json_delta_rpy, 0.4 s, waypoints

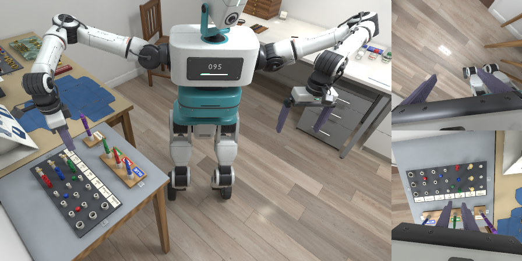R 326 -527 169, 0 1 -100, -87 -50 0, 29. L 327 295 242, 0 0 -100, 0 -100 0, 128. Base. Camera 919 -120 831, -70 6 -71, 4 100 4

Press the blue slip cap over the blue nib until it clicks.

{"right": {"position": {"x": 42.1, "y": -64.6, "z": -68.5}, "rotation": {"roll": -0.5, "pitch": -0.2, "yaw": 0.0}}, "base": {"forward": -0.2, "left": -0.1, "turn_left": 0.0}}
